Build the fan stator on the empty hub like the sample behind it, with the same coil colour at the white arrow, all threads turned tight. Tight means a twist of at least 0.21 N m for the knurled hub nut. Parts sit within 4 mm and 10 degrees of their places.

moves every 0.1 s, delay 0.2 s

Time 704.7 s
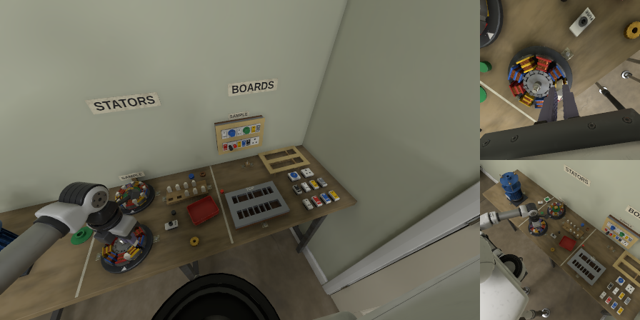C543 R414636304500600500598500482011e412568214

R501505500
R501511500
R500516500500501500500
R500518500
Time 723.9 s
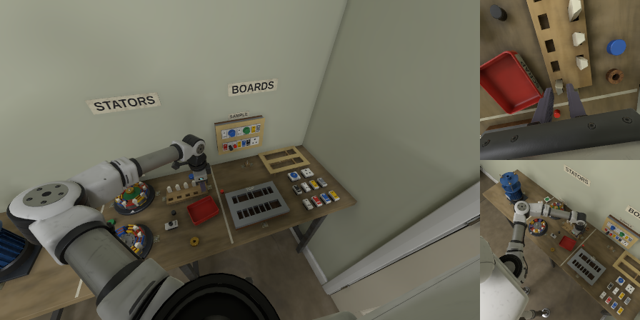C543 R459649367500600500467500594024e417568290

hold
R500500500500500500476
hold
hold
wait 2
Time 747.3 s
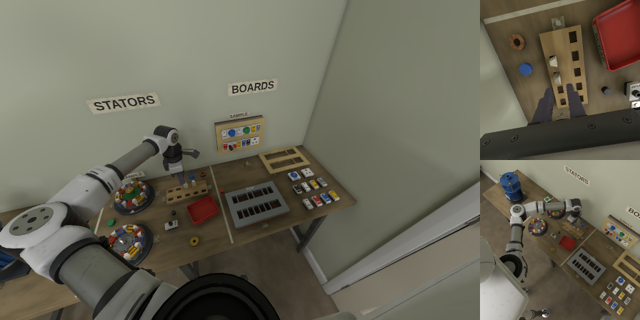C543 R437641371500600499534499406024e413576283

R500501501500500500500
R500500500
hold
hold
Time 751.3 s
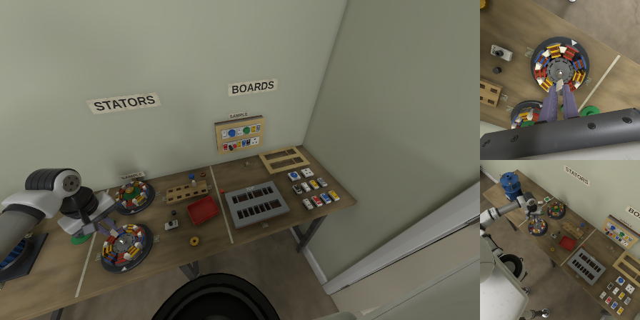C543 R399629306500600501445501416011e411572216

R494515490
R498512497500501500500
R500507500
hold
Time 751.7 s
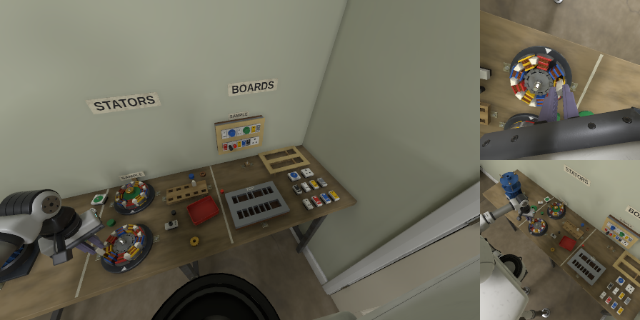C543 R393635297500600500435500424011e414575209

hold
hold
R500505501
R500511502501500499500
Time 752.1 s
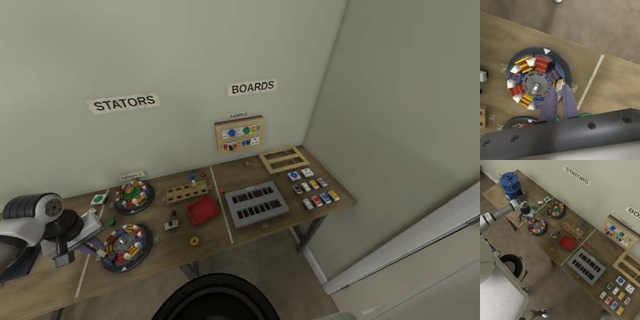C543 R393636297500600500435500424011e414576209

R499516501
R499518500
R500516500e500511501
R501512500e500511502
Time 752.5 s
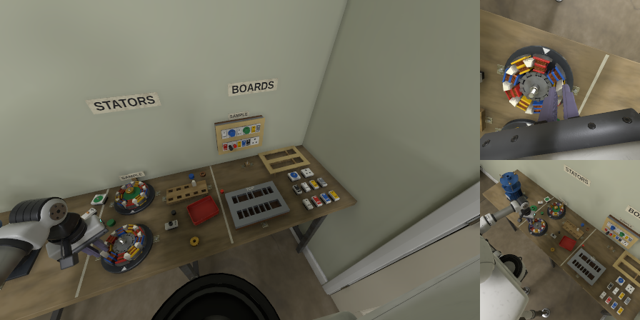C543 R393642297501600501435502424011e414579209

R500508500e500506501
R500503500
hold
hold
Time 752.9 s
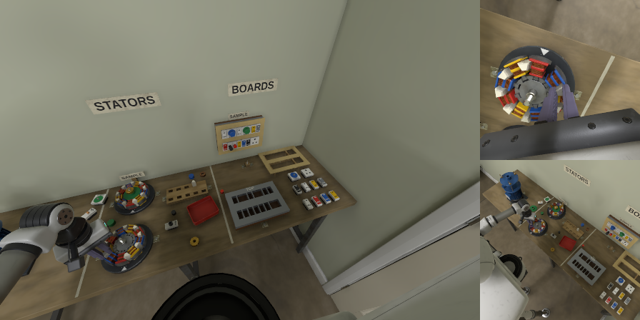C543 R393646297501600501435502424011e414582209

R500501500500500500513
hold
hold
hold
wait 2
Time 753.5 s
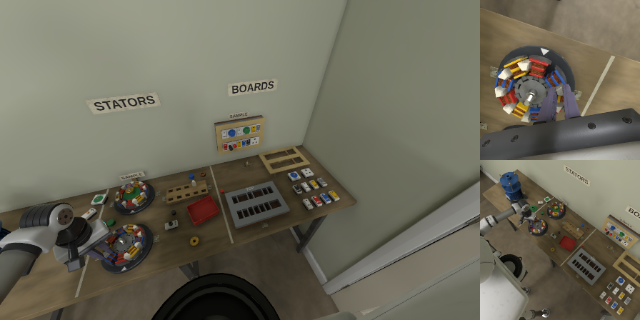C543 R393646297501600501435502424024e414582209

R500499499
R500494499
R500487501
R503480506500498500500
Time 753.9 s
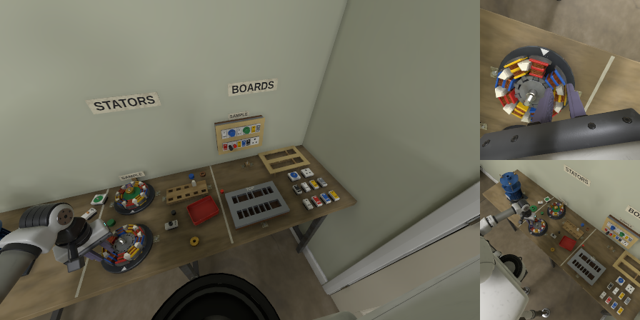C543 R393646297501600501435502424024e414582209

R508476512500496500500
R515479521499492500500
R522484531500488500500
R528493539500485500500
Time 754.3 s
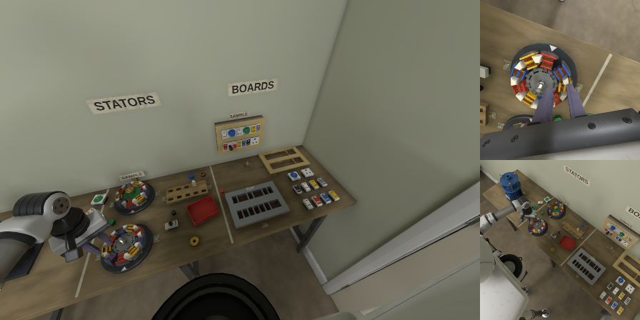C543 R395637301501600501439501421024e413578211

R531500544500483500500
R533503547500482500500
R533503547500481500500
R533503547500481500500
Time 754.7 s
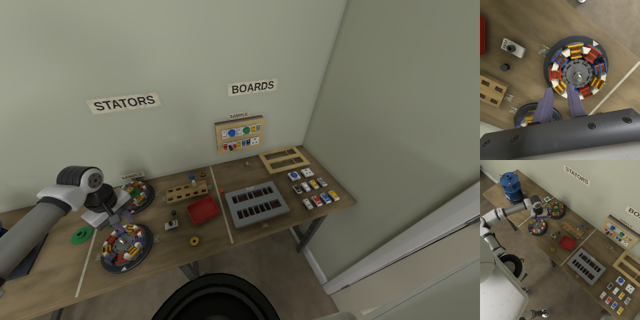C543 R408634318501600501459501409024e408575225

R533503547500482500500
R533503547500482500500
R533503547500481501500e505505553
R533503547500481501500
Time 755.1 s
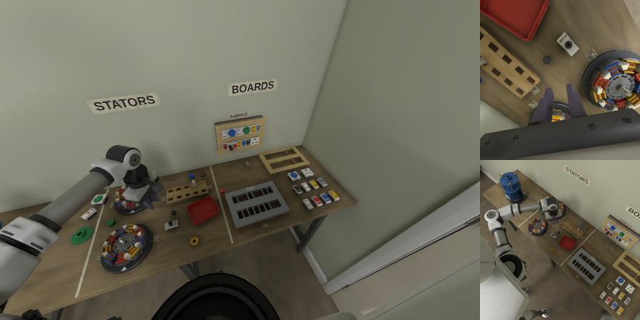C543 R422636339501600500485500401024e406575247

R534503547501482500500
R532504545501483500500
R530506542500483500500
R525509535500486500500
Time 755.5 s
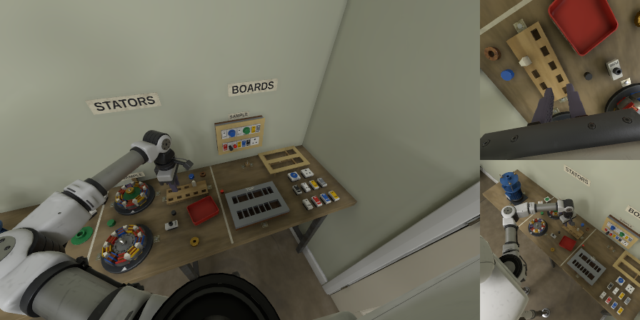C543 R436637360500600500513500401024e409577271

R518511526501490500500
R510511514501494500500
R504509506
R501505502
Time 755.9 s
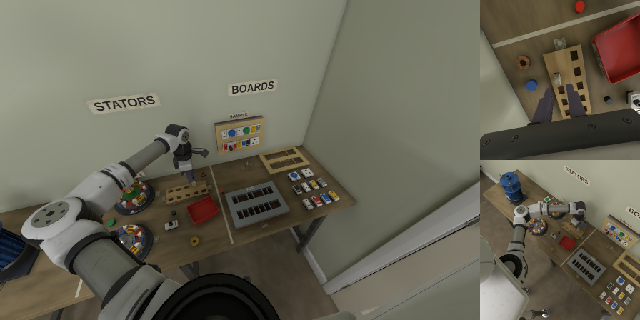C543 R446641374500600500532500405024e416579288

hold
hold
R500505500
R500511500
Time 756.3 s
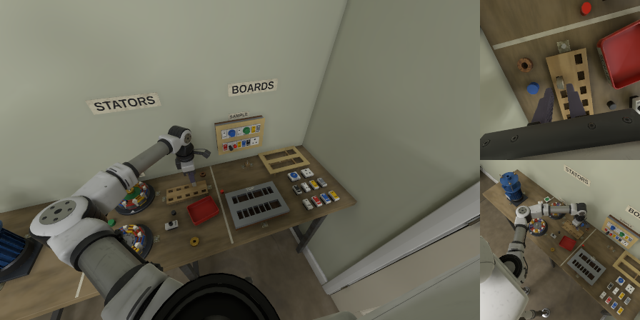C543 R447643375500600500533500405024e417580290

R500514500
R500512500
R500507500
hold
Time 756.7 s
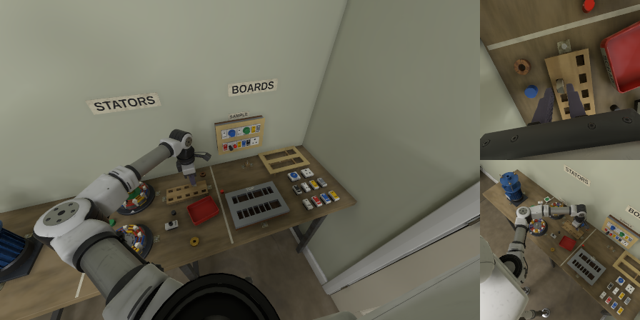C543 R447648375500600500533500405024e417582290

hold
hold
R500500500500499500476
hold
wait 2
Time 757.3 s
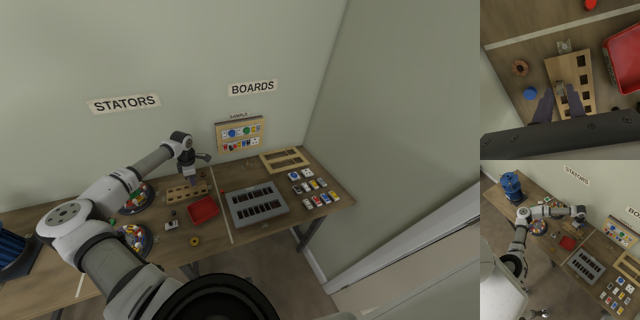C543 R447649375500600500533500406024e417583290

hold
hold
hold
hold
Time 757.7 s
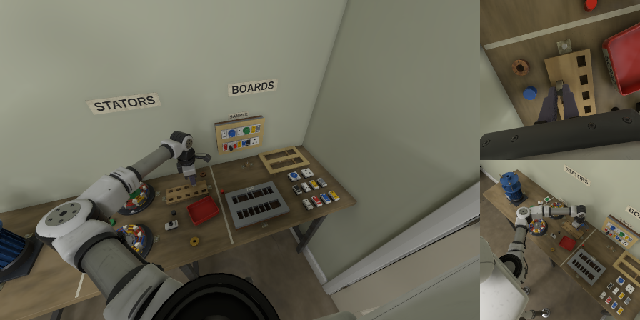C543 R447649375500600500533500406011e417583290

R500496500
R500489500
R499480499
R498470496500501500500
R494467489500502500500
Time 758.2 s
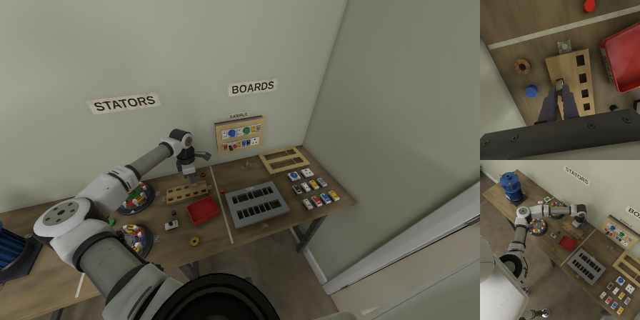C543 R447646375500600500533500406011e417582290

R488469479500503500500
R481477467499504500500
R475488457499505500500
R471496451500506500500e483500448
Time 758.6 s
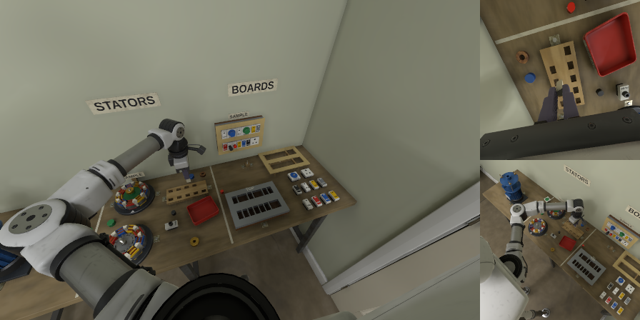C543 R443632368500600501530501405011e414575284

R470499448500506500500e485505442
R470499447499506500500e489504441
R470499447499507500500e494499443
R470500447499507499500e498500442
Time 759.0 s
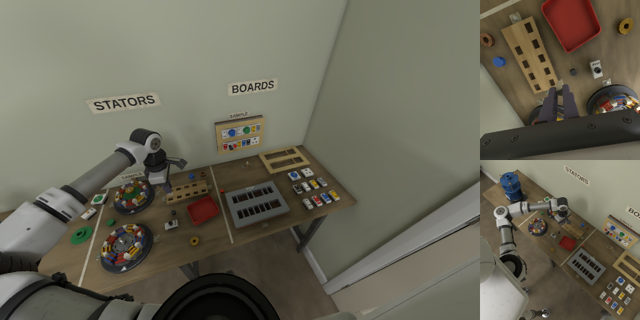C543 R430630346500600501521501402011e407574262

R470500447499507499500e502503442
R470500448500507500500e506503442
R470499448500506500500
R470501449499506500500
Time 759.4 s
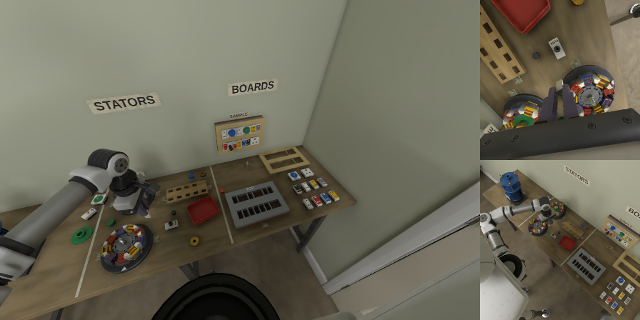C543 R417630323500600500511500401011e406574236

R472504452499506500500
R477507460500505500500
R483511470500504500500
R490513481
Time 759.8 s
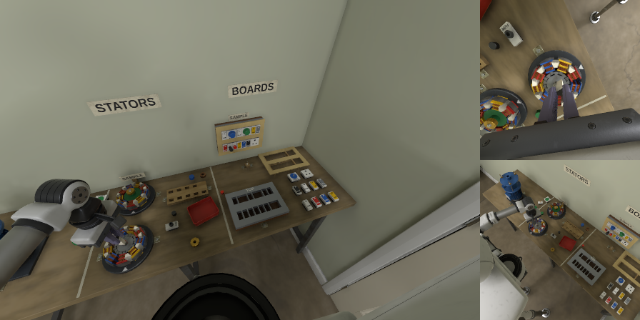C543 R405632301500600501502501400011e412577213

R495512491
R498508498
hold
hold
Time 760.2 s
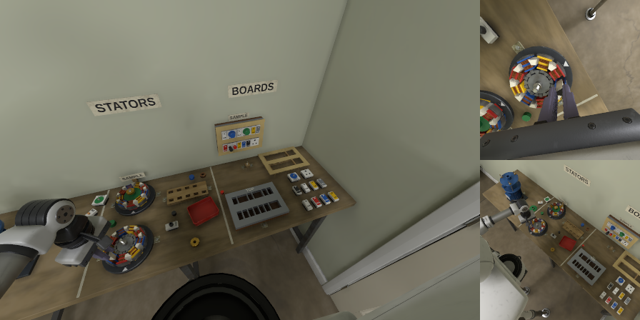C543 R401638294500600500499500400011e416579205

hold
R500506499
R500512499
R500516499500500499500
R500517500
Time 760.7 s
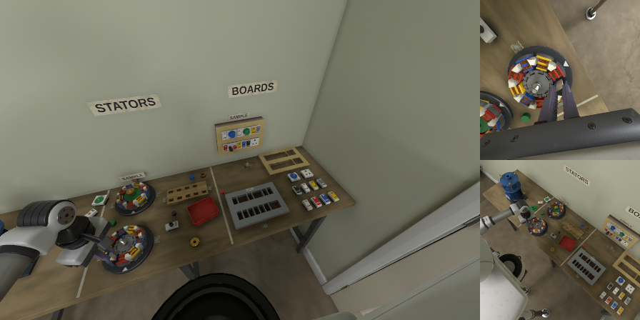C543 R401639294500600500499500400011e416580205

R500516500
R500513500
R500508500
hold
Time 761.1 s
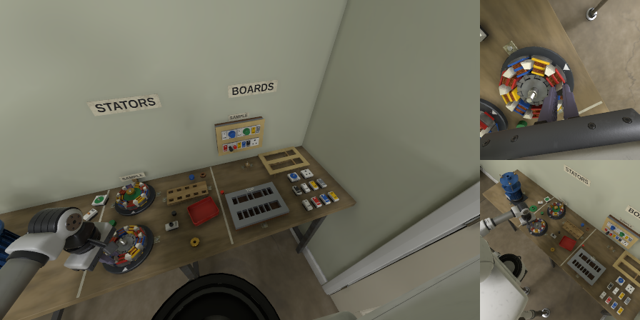C543 R401646294501600500499500400011e416583205

hold
R500500500500501500531
hold
hold
hold
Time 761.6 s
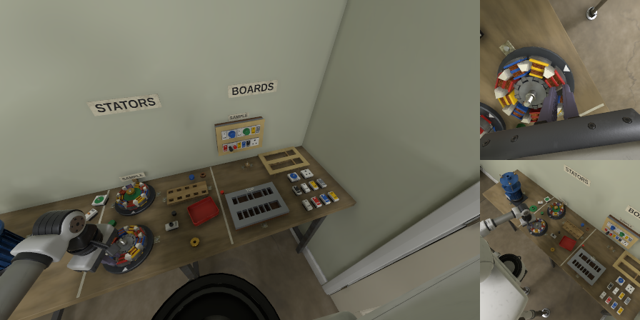C543 R401648294501600500498500400011e416584205

hold
hold
R500499500
R500494500
R499487501500499500500
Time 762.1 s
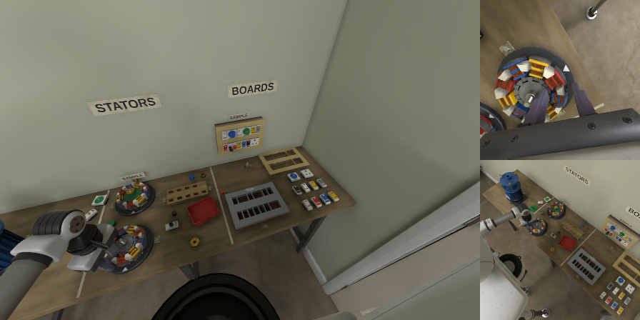C543 R401648294501600500498500400042e416584205

R494480503500495500500
R487478506500489500500
R476482511500480500500
R467489516500472501500
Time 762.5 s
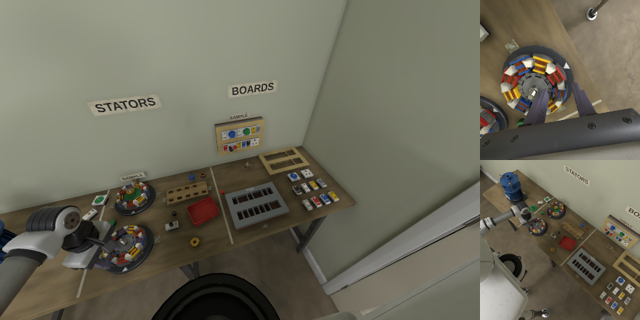C543 R400642294501600500501500400042e415581205

R458498521499465501500
R451506523499460500500e488506534
R448509524500457501500
R449510524500457501500
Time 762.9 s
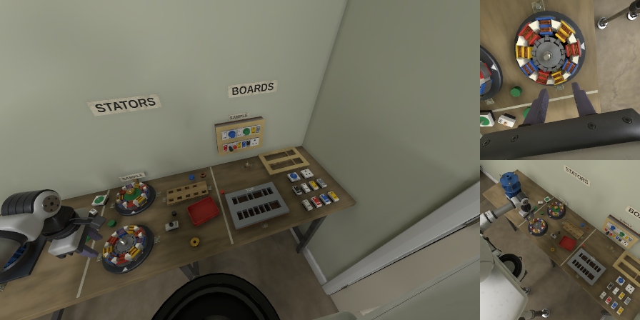C543 R386637301501600500540500409042e411578214

R452512524500459501500
R455515522499463501500
R464517517499471502500
R475517511500479502500
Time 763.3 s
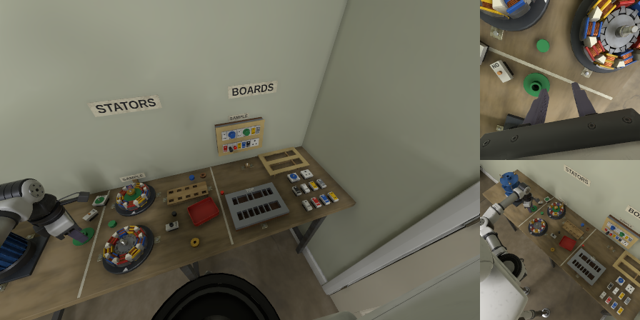C543 R362643312501600500590499457042e406583237

R487515506501488501500
R495512502
R498507501500499501500
hold
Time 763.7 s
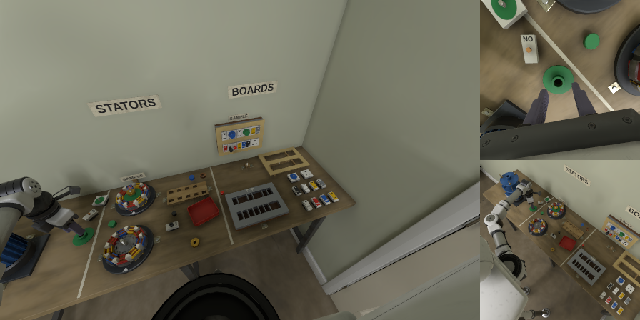C543 R353649316501600500598499482042e406585244

hold
hold
R500508499
R500516500
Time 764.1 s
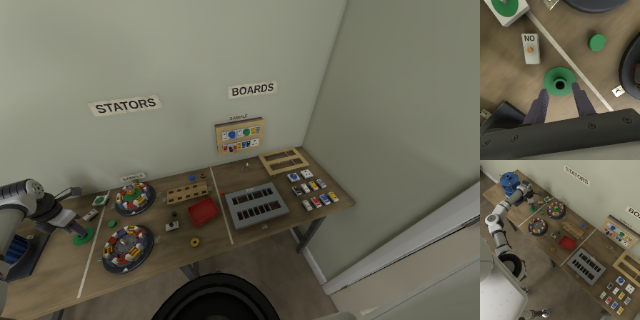C543 R352651317500600500599500483042e406586244

R500519500
R500515500
R500508500
R500503500
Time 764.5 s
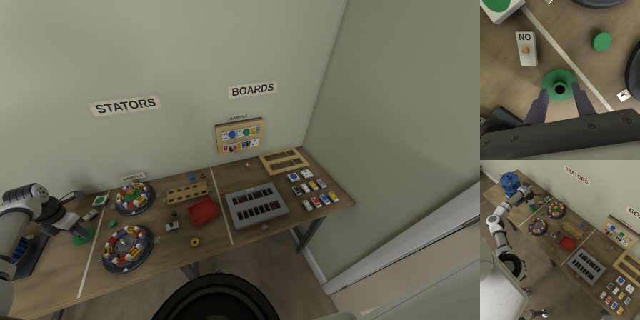C543 R352657316500600500599500483042e406589245

hold
hold
R500500500500500500460
R500500500500500500460
